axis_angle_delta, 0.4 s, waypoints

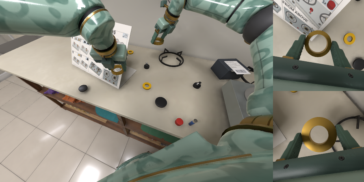R 668 -368 152, 39 11 -91, 26 -97 -1, 75. L 508 -70 147, 35 -19 -92, -48 -88 0, 57. Base. Camera 178 -26 407, 55 -23 -80, -38 -93 0

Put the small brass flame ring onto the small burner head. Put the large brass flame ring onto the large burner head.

right position: -0.1 -0.2 0.1; rotation: 0.83 -0.56 -0.02 0.2; gripper: 6.2
left position: -0.1 -0.2 0.0; rotation: 0.66 -0.75 0.08 0.2; gripper: 4.4
base: -0.8 -0.8 -6.8
